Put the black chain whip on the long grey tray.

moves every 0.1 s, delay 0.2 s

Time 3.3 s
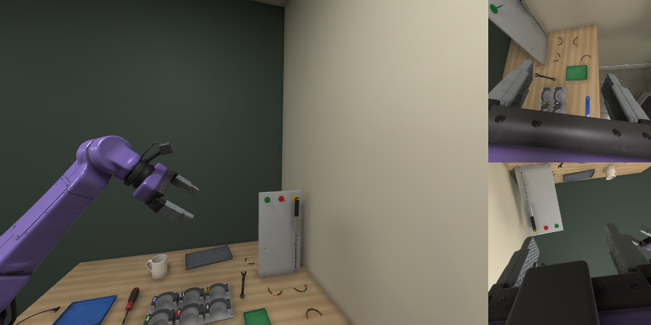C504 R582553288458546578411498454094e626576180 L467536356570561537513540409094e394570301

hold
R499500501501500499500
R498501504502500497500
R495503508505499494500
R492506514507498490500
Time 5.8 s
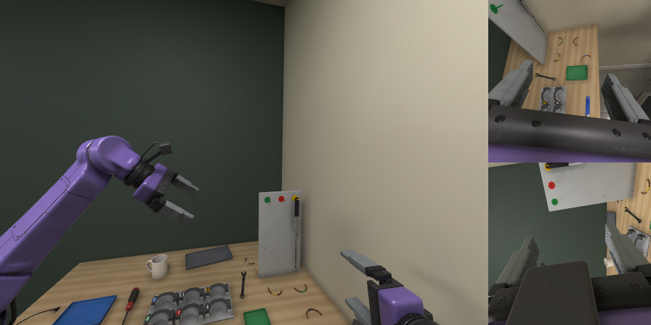C504 R560571340495512599517598489094e614547222 L467536356570561537513540409094e394570301

R507506528500501464500
R510505526498501465500
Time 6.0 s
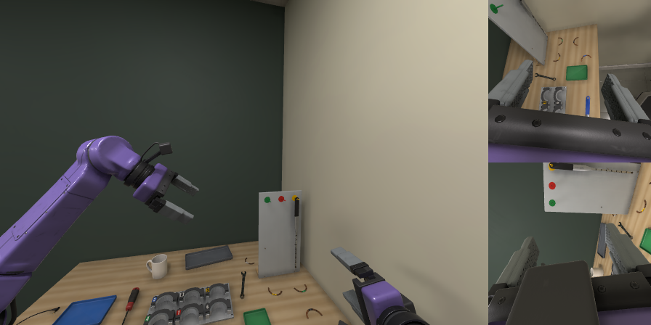C504 R560572345498510599536593491094e609544226 L467536356570561537513540409094e394570301

R514504524496500465500e473483511
R517503522493500466500e472482507
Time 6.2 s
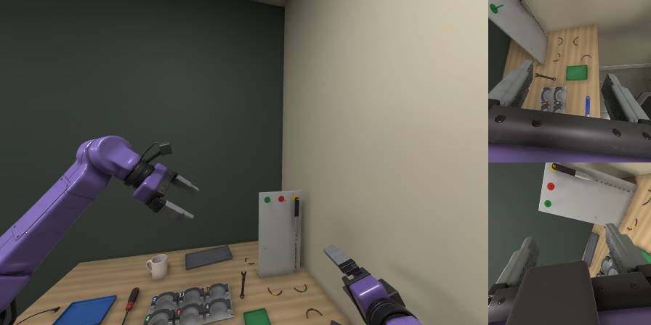C504 R561574349501510599554584491094e605541229 L467536356570561537513540409094e394570301

R521502519491498466500e471481503
R524501516488497467500e468478500
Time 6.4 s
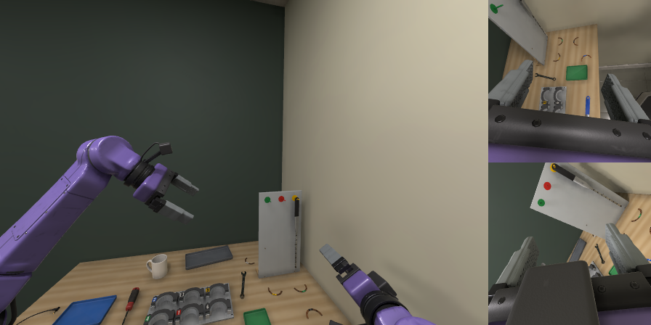C504 R563574353503512599569571490094e600538231 L467536356570561537513540409094e394570301

R528500513486495468500e464476497
R531499511484493469500e457475496
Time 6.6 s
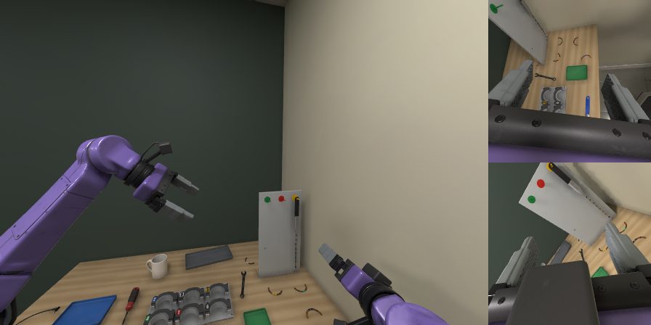C504 R567574357504516599582556487094e596535231 L467536356570561537513540409094e394570300

R533497508483491472500
R533495505483490475500
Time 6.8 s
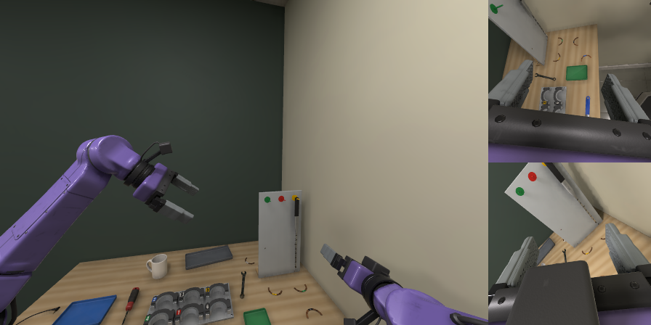C504 R571575359505523597591539486094e590531230 L467536356570561537513540409094e394570301

R531494502485490479500
R527494500486491483500
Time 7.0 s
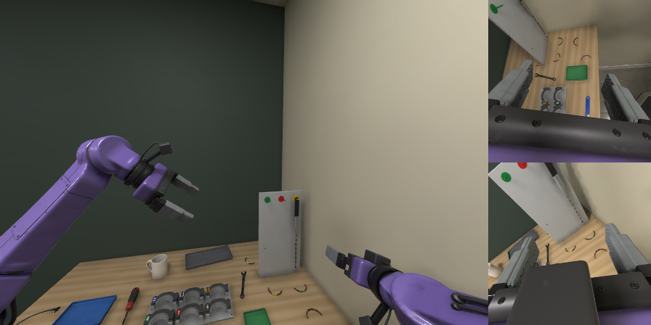C504 R576575361505532595597523488094e581528230 L467536356570561537513540409094e394570301

R521496498489493488500
R515497498492495492500
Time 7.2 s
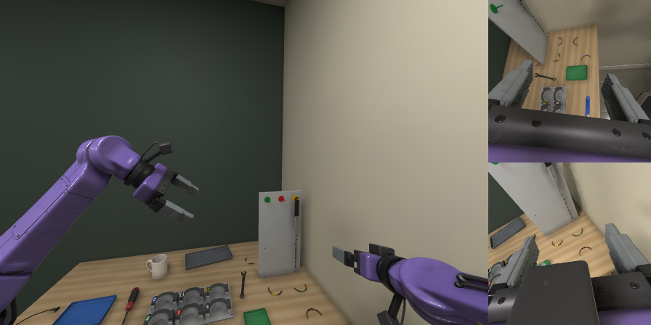C504 R581574361503539592599510492094e575526231 L467536356570561537513540409094e394570301

R509498498495497496500
hold
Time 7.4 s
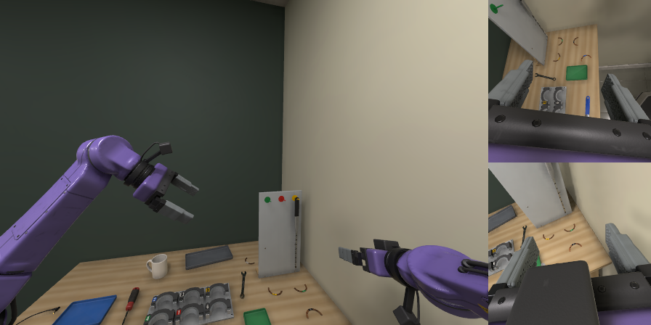C504 R585573361502544590600503496094e571525232 L467536356570561537513540409094e394570301

R502500500
hold
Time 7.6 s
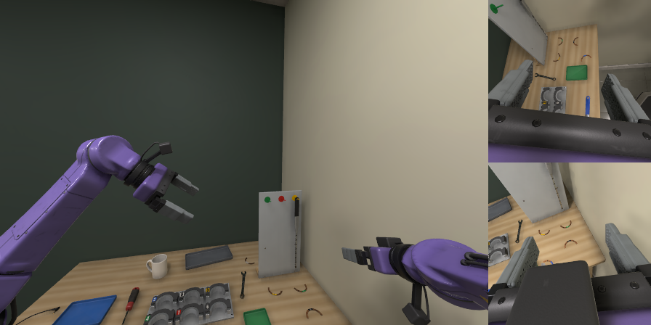C504 R586573360502547588600500498094e570525232 L467536356570561537513540409094e394570301

hold
hold
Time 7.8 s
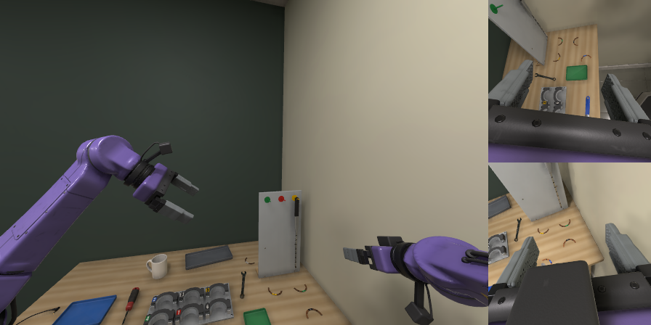C504 R586573360502547588600500498094e569526232 L467536356570561537513540409094e394570301

B501500501
B508500504
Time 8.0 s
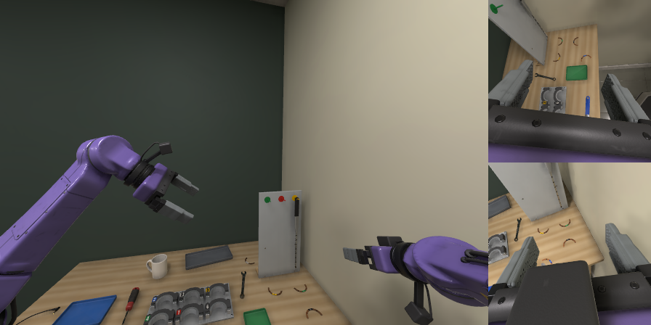C504 R586573361502547588600500498094e569526232 L467536356570561537513540409094e394570301

B520500511
B534501518
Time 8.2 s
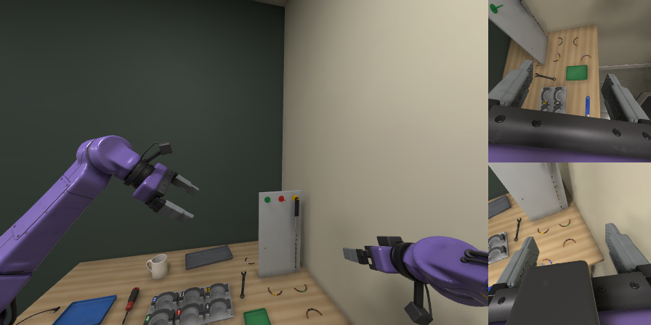C504 R586573361502547588600500498094e570526233 L467536356570561537513540409094e394570301

B546501525
L502503507 B556501529
